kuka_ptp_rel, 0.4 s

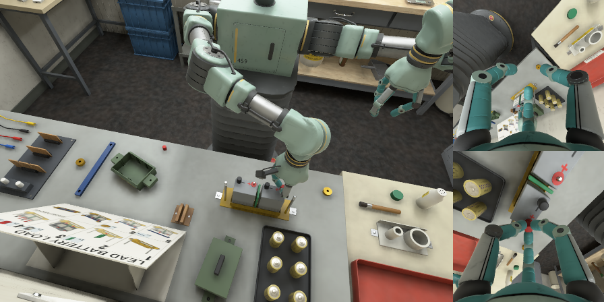R joints 103 -16 -106 58 -99 96 41, 501 164 134, 0 0 -100, -100 0 0, 9, tips 0 -12 146, 10 6 146, -12 7 146. L joints 120 79 -80 126 -130 161 59, 286 389 300, 0 0 -100, 26 96 0, 46, tips 0 31 146, 26 -15 146, -27 -16 146. Torso joints 367. Base. Camera 859 58 776, -56 -11 -82, -22 98 2

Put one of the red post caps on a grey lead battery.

R: PTP_REL {A1 -0.40, A2 0.02, A3 -0.15, A4 0.08, A5 -0.15, A6 -0.36, A7 0.23}
R: GRIP(0.0)
R: SET_thumb({thumb_x 0.0, thumb_y -4.1, thumb_z 2.2})
R: SET_index({index_x 4.4, index_y 2.4, index_z 2.4})
R: SET_middle({middle_x -4.4, middle_y 2.4, middle_z 3.7})
L: GRIP(45.5)
